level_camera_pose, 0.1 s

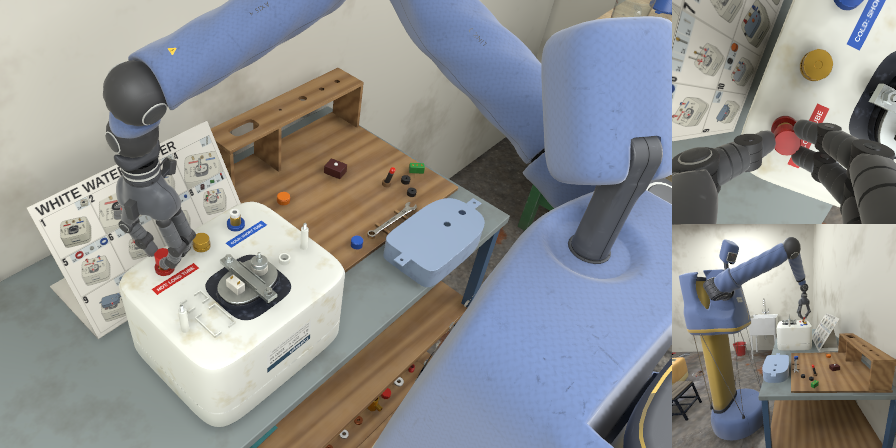R -262 864 794, 3 100 0, 92 -3 -40, 16, tips 0 -20 176, 15 19 178, -15 19 178. Base. Camera 1113, 5 70 71, 100 -7 0
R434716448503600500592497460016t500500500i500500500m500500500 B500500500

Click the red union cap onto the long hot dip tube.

R434717449503600500592497460001t500521491i500479491m500482493
